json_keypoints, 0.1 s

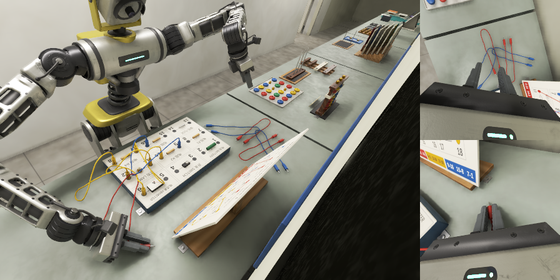R 517 -291 815, 59 57 -57, 70 -71 0, 11. L 378 329 1060, 24 41 -88, 86 -50 0, 37. Base. Camera 779 -411 1470, -44 60 -67, 74 66 11
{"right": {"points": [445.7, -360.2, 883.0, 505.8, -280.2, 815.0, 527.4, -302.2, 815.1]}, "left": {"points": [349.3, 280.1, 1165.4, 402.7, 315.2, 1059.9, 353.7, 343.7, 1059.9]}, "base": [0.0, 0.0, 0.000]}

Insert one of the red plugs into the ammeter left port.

{"right": {"points": [451.1, -355.2, 905.6, 508.2, -277.6, 833.0, 526.8, -295.5, 833.0]}, "left": {"points": [349.6, 279.8, 1165.6, 403.0, 314.9, 1060.2, 354.0, 343.5, 1060.1]}, "base": [0.0, 0.1, 0.000]}
